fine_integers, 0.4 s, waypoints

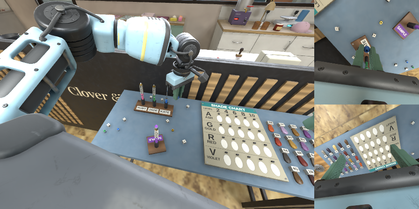R 399 -280 1180, 0 0 -100, 0 100 0, 110. L 533 91 1031, 0 -1 -100, -85 52 0, 14. Base. Head 22 47. Camera 146 30 1387, 63 26 -73, 38 -92 0
39856,-28010,117975,30,31370,-58,11000,53341,9142,103128,15384,-27329,45,1445,0,0,0,3917,8247

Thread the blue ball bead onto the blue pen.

39916,-28015,117993,22,31424,20,11000,58320,14976,105291,13710,-28280,-32,1176,1,1,-1,3908,8246
